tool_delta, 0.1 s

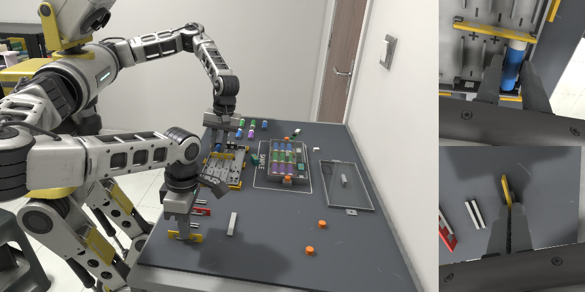R -69 484 539, 0 100 0, -17 0 -99, 2. L 1 481 936, -12 99 1, -98 -13 17, 22. Base. Camera 516, 1 45 89, 100 -1 0

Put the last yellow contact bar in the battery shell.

R500500499500500500498 L500500499500500500510 B500500500
